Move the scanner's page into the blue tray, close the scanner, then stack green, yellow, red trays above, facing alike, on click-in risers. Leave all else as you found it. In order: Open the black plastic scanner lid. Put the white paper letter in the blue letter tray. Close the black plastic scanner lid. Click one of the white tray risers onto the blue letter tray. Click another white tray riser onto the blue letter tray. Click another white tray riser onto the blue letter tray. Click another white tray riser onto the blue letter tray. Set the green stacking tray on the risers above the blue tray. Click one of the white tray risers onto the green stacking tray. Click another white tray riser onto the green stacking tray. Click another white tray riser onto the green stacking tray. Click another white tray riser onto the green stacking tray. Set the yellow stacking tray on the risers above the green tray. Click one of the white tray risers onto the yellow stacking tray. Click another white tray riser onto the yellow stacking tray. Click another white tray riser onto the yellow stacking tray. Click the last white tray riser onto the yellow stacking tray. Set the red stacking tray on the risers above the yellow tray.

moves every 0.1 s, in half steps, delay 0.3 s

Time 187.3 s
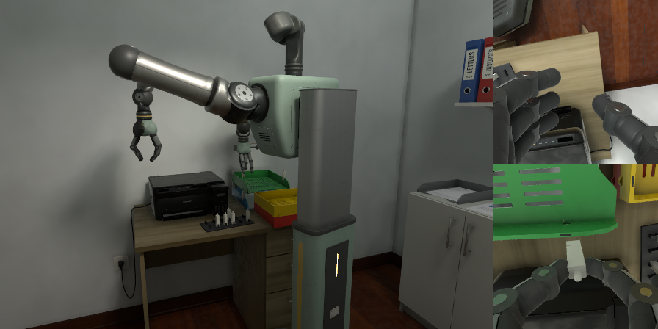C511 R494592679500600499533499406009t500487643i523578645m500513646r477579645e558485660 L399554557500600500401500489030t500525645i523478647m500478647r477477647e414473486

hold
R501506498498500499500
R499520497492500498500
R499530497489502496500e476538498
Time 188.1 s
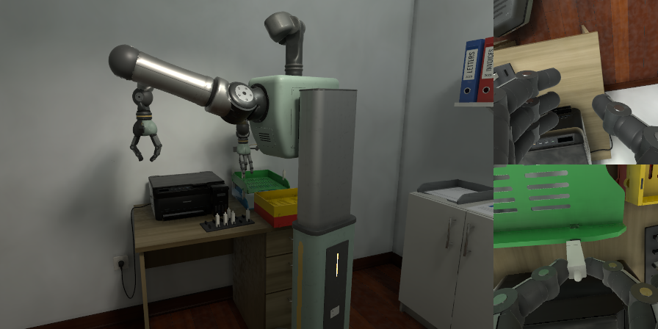C511 R494595682502600495532495405009t500487643i523578645m500513646r477579645e555489659 L399554557500600500401500489030t500525645i523478647m500478647r477477647e414473486

R506526497
R507536500
R509544501
R513546501
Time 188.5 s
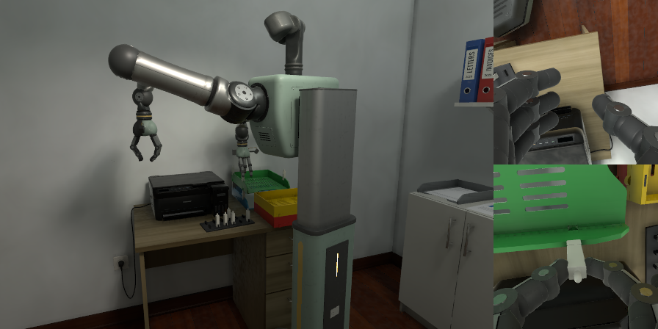C511 R493599682502600493532493405009t500487643i523578645m500513646r477579645e553493659 L399554557500600500401500489030t500525645i523478647m500478647r477477647e414472486

R514540499
Rm500453467r500499500
R505524499
hold
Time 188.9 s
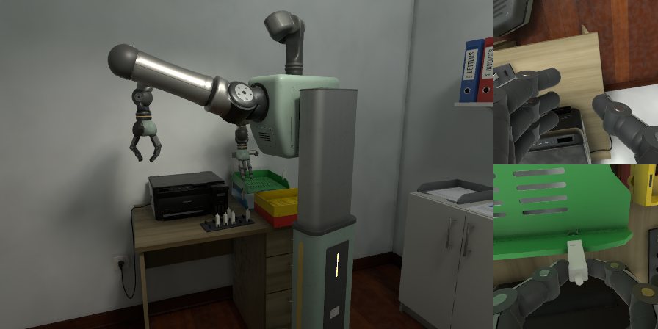C511 R493602682502600493532493405008t500488642i523578645m500514645r477579645e552496659 L399554557501600500401501489030t500525645i523478647m500478647r477477647e414472487

hold
R505518499498500499500t500515493m500473487
R504512500t500501500m500499501
R503506499t500499500m500499500
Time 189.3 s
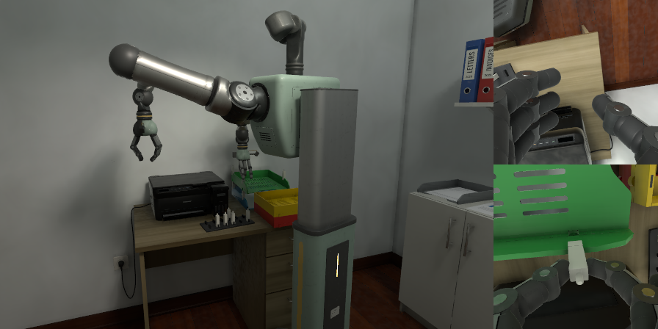C511 R493602682502600493532493405008t500488642i523578645m500514645r477578645e552496659 L399554557500600500401500489030t500525645i523478647m500478647r477477647e414472487

R503500499m500499500
Rt500499500m500498499
R502492497t500499500m500499499
R502470497t500495500m500502499
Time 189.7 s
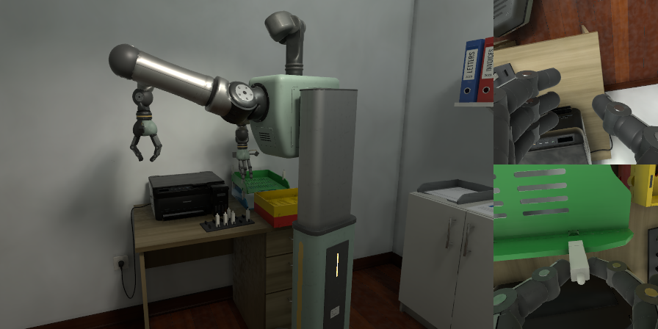C511 R493602682502600492532492405011t500488642i523578645m500517646r477578645e552496659 L399554557500600500401500489030t500525645i523478647m500478647r477477647e414472487

R504448493502502501500
R510450467505520507500
R514470436508538514500t500496501i500510495m500502501r500510495
R518498418510550519500t500496502i500514492m500502501r500514492
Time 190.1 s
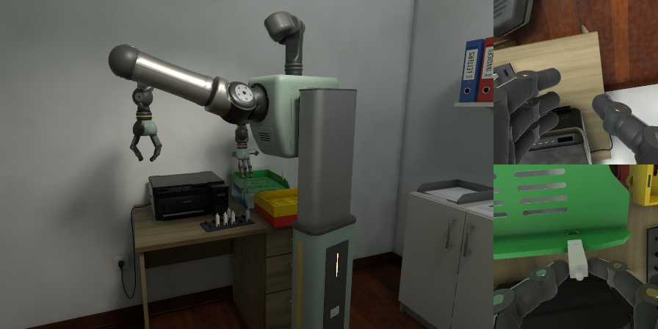C511 R493600682502600493532492405015t500485643i523578645m500518646r477578645e553494659 L399554557500600500401500489030t500525645i523478647m500478647r477477647e414473486

R517526411511556520500t500496502i500514492m500502501r500514492
R515542407511560520500t500496502i500513491r500513491e540534511
R511546405510558522500i500511492r500510493
R511546405509558521500i500509493m500501500r500509493
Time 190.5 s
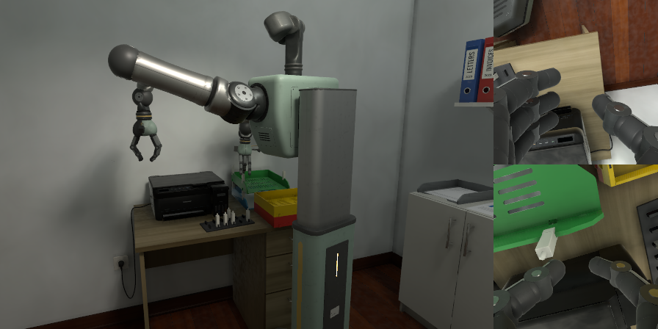C511 R495594671492600499508500400022t500481643i523585641m500520646r477585641e567491664 L399554557501600500401501489030t500525645i523478647m500478647r477477647e414473486

R514548404510558522500r500506495
R516548405511558520500
R516548405511558520500
R512544412511556520500e396560460
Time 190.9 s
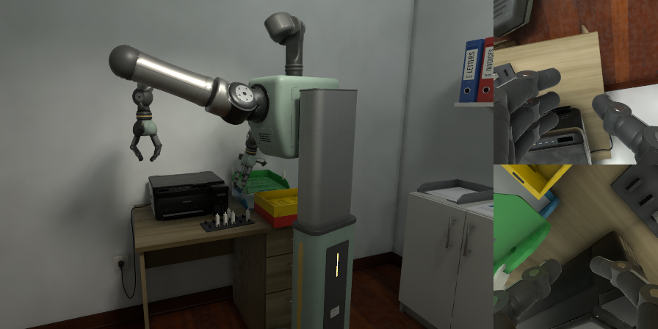C511 R497604651480597514465506407026t500477645i523600632m500521646r477599632e572500665 L399554557500600500401500489030t500525645i523478647m500478647r477477647e414473486

R509542420510552519500e386556445
R509538424509546517500e379548430
R509532433508540514500e375522416
R507522453507530511500e398498429
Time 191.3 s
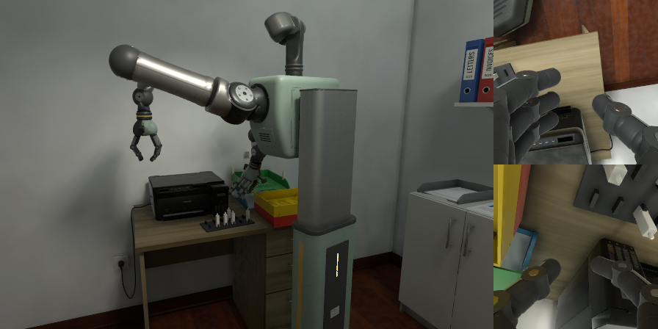C511 R500614631476592532429506430027t500477645i523602630m500522646r477602629e556513660 L399554557500600500401500489030t500525645i523478647m500478647r477477647e414473487

R504508481503516506500e452492463
hold
R505498503
hold
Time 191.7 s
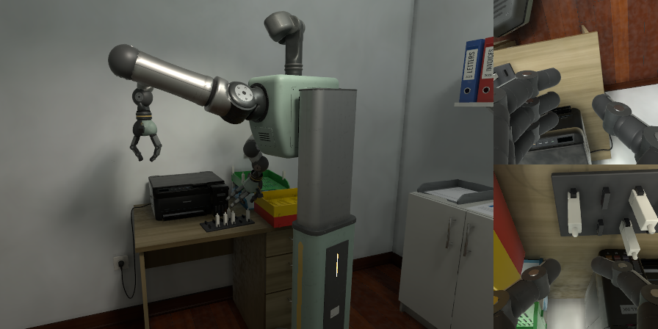C511 R501620618477587543413501452027t500477645i523602630m500522646r477602629e531519644 L399554557500600500401500489030t500525645i523478647m500478647r477477647e414472487

hold
R502512497e494500494
R504530498e488502489
R504540498e489510487
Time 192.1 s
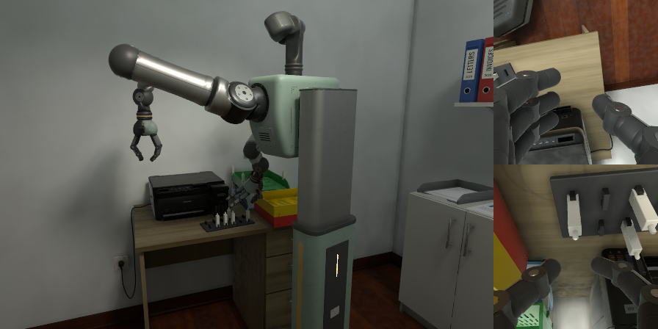C511 R501621618477587545410500456027t500477645i523602630m500522646r477602629e530518643 L399554557500600500401500489030t500525645i523478647m500478647r477477647e414472487

R503542499e496518491
R503536499
R504532500
R504520500
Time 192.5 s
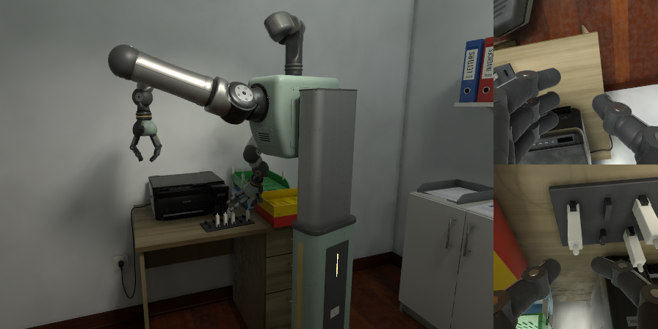C511 R501626617478586545410500456027t500477645i523602630m500522646r477602629e528519641 L399554557501600500401501489030t500525645i523478647m500478647r477477647e414473487

hold
R502500497
hold
hold
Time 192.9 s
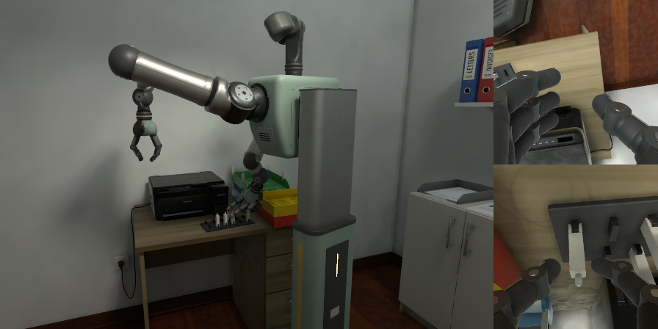C511 R501633617478586545410500455027t500477645i523602630m500522646r477602629e528523640 L399554557500600500401500489030t500525645i523478647m500478647r477477647e414472487

hold
Rt500502500m500499500
Rt500505500m500496500
hold
Rt500505500m500496500
Rt500505500m500496500
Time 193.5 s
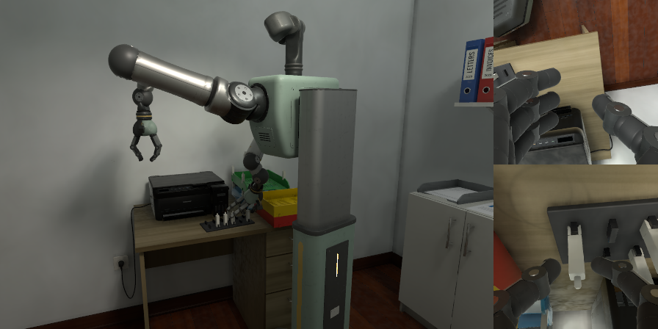C511 R501634617477587545410500455026t500478645i523602630m500521646r477602629e528524640 L399554557500600500401500489030t500525645i523478647m500478647r477477647e414472487

Rt500505500m500496500
Rt500505500m500496500
Rt500505500m500496500
Rt500501500m500499500
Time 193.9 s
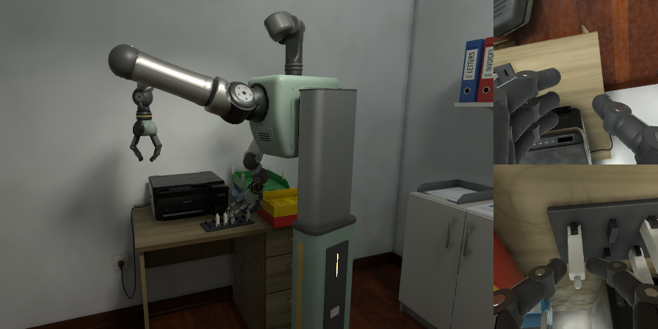C511 R501634617477587545410500455016t500483645i523602630m500517646r477602629e528524640 L399554557500600500401500489030t500525645i523478647m500478647r477477647e414472487

Rt500513493i500497502m500479490r500497502
Rt500525485i500494505m500462476r500495504
Rt500532479i500494505m500454465r500494505
R502492501i500494505r500494505
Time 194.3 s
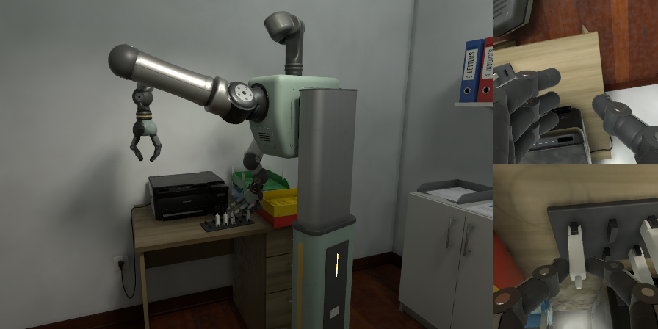C511 R501633617477587545410500455011t500486645i523602630m500515647r477602629e528524640 L399554557500600500401500489030t500525645i523478647m500478647r477477647e414472487

R503470502t500530481i500494505r500494505
R507446508i500493505r500493504e488444505
R514434536i500493504r500493504e501414519
R518430564501502498500r500493504e533412547
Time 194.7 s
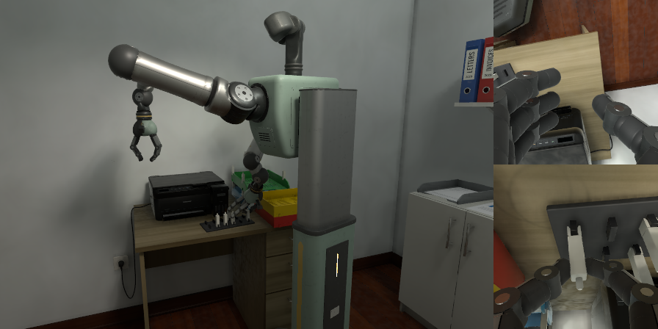C511 R501632617477587545410500456007t500489643i523595635m500513645r477595635e528523640 L399554557501600500401500489030t500525645i523478647m500478647r477477647e414472487

R525432581i500495503r500494503e563420562
R526432587500504500500i500493504r500495503e591436567
R526434587i500493504r500495503e598442562
R527434589
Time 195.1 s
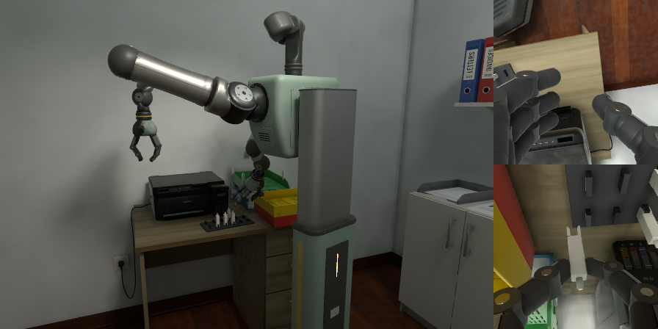C511 R503618627478587545410500456007t500489643i523587640m500513645r477587640e530509645 L399554557501600500401501489030t500525645i523478647m500478647r477477647e414472487

R525438588500502500500i500497501r500496502
R524438590500504500500r500495502e618458536
R525446593i500498501r500496502e625486531
R528456599500502500500e623500523
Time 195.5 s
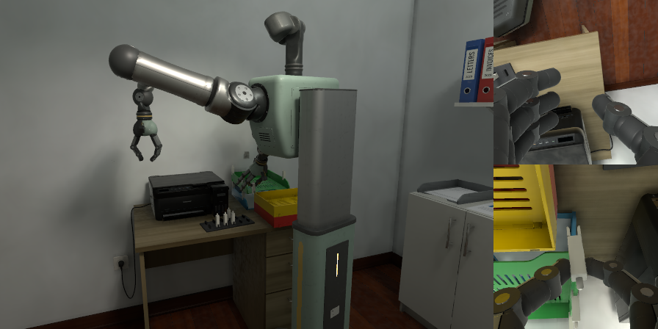C511 R509604646479587545409500458007t500489643i523581644m500513645r477582643e551494658 L399554557501600500401500489030t500525645i523478647m500478647r477477647e414473487

R531470606502504501500
R529480605
R527484606500502500500e582518502
R528486607500502500500e574526499
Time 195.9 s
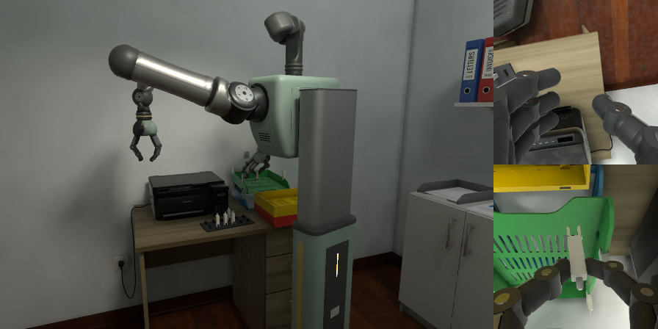C511 R514594667480587545408500460007t500489643i523579645m500513645r477578645e578489665 L399554557501600500401501489030t500525645i523478647m500478647r477477647e414473486

R531492606502504501500e555518497
R530496608e537508496
R530500608500502500500e523504497
R530502608500502500500
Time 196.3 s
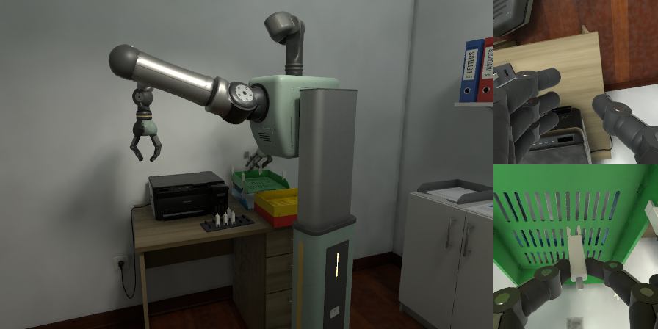C511 R520591690481587546408500462007t500489643i523578645m500513645r477578645e596491665 L399554557501600500401500489030t500525645i523478647m500478647r477477647e414473486

R528502604502504501500
R528502607
R528502604500502500500
R528502604500502500500
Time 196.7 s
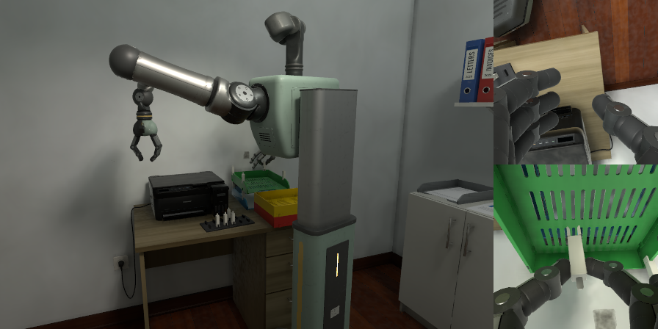C511 R526592714482587546407500464007t500489643i523578645m500513645r477578645e603493665 L399554557500600500401500489030t500525645i523478647m500478647r477477647e414473486

R526504603502502501500e467530509
R529504602502504501500
R524504586
R519500567
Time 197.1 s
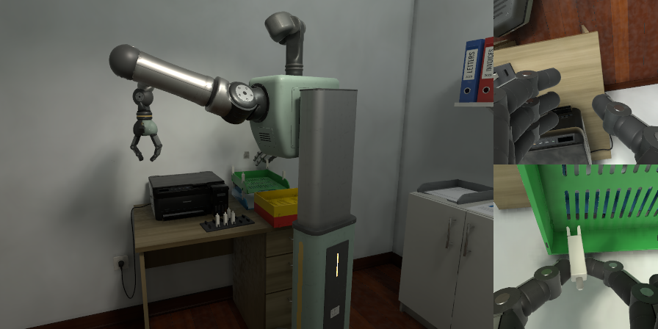C511 R532593737483587546406500466007t500489643i523578645m500513645r477578645e600496665 L399554557500600500401500489030t500525645i523478647m500478647r477477647e414473486

R512498535t500529482m500454465
R505496507
hold
R502498497
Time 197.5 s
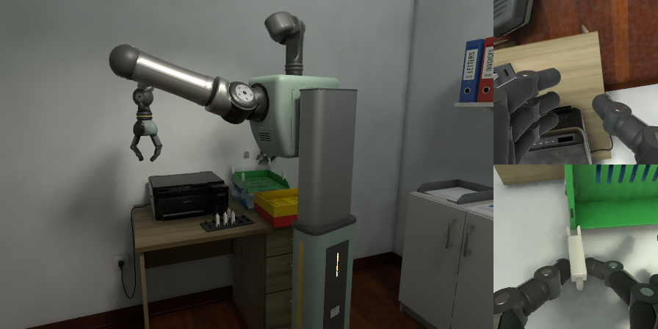C511 R536594755483587547406499467007t500489643i523578645m500513645r477578645e593501667 L399554557500600500401500489030t500525645i523478647m500478647r477477647e414473486

R502502497
R504514493499500506500
R505524487497500510500
R506526490498500508500
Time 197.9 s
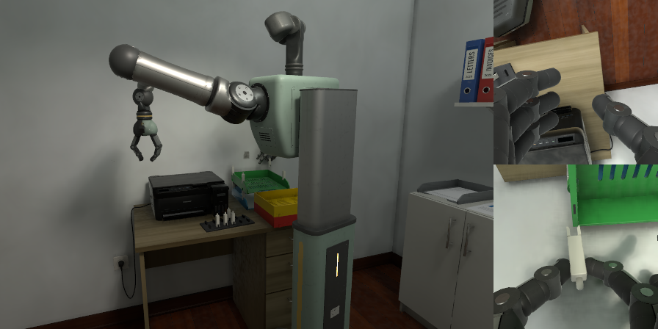C511 R536594755483586547406500467007t500489643i523578645m500513645r477578645e592502667 L399554557500600500401500489030t500525645i523478647m500478647r477477647e414473486

R503520495
R502518497499500502500
R500518496
R500520496
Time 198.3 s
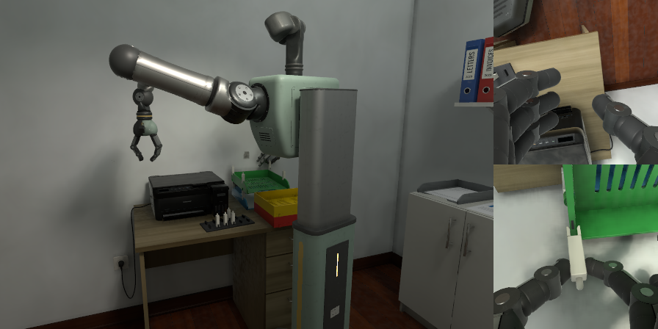C511 R537598754479586546406495467007t500489643i523578645m500513645r477578645e595504666 L399554557500600500401500489030t500525645i523478647m500478647r477477647e414473486

R502520497
R503520495
R504526493
R503528495
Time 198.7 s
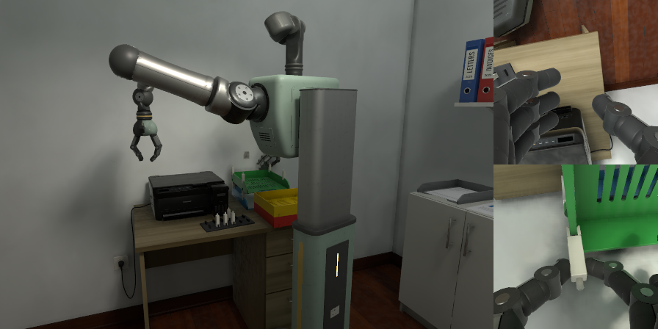C511 R537603753479586546406494467007t500489643i523578645m500513645r477578645e594507666 L399554557500600500401500489030t500525645i523478647m500478647r477477647e414473486

Rt500530481m500455466
hold
hold
R504530493
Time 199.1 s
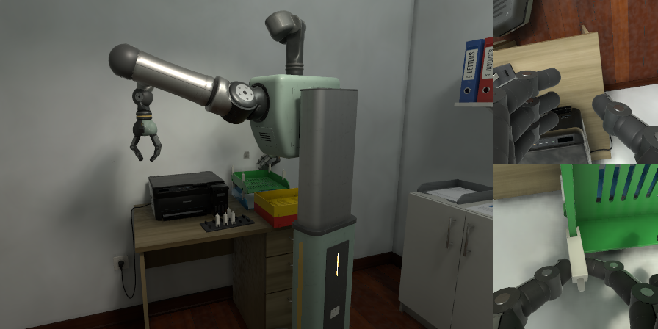C511 R537603753478585547406494467006t500490643i523578645m500514645r477578645e594508666 L399554557500600500401500489030t500525645i523478647m500478647r477477647e414472487

R504534493
R504534493
hold
hold
